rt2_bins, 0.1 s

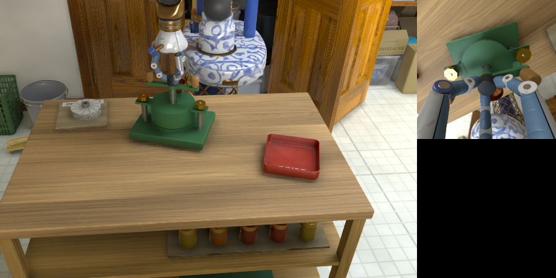R 506 -177 183, 0 0 -100, -89 -45 0, 22, tips 0 -19 145, 16 12 145, -17 7 144. Base. Camera 1601 -175 761, -80 8 -59, 8 100 2

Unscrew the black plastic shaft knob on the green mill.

0 128 128 128 128 128 171 244 128 128 128 128 128 128 128 128 128 128 128 128
